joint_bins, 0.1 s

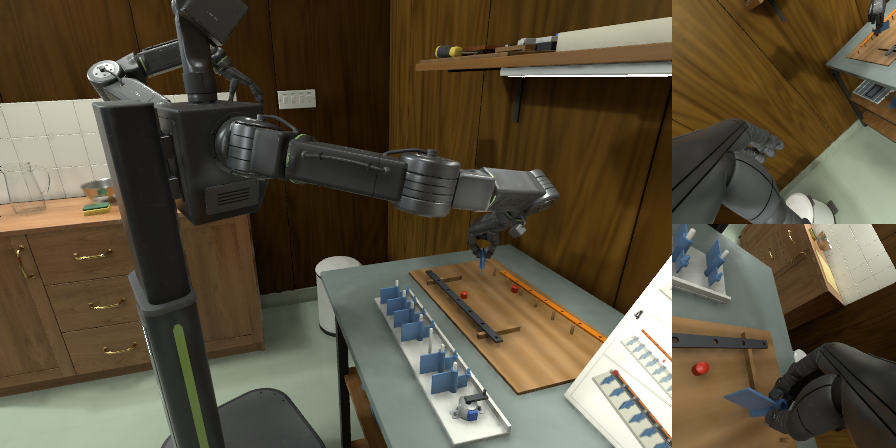R joints 74 60 -86 60 -52 78 60, 534 -392 903, 25 6 -97, -27 96 -1, 6, tips 13 29 105, 20 48 105, 6 48 106, -9 34 53, -18 33 48. L joints 56 128 -25 125 137 -69 -12, 292 360 1231, 0 0 -100, -90 43 0, 81, tips 13 10 103, 18 -89 104, 3 -90 105, -11 -90 102, -24 -88 86. Torso joints 730. Camera -208 -868 1310, 52 77 -36, 82 -58 -4

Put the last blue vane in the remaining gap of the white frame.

129 128 127 128 129 128 128 0 128 128 128 128 128 128 128 128 128 128 128 128 128 128 128 128 128 128 128 128 128 128 255 128 128 128 128 128 128 128 128 128 128 128 128 128 128 128 128
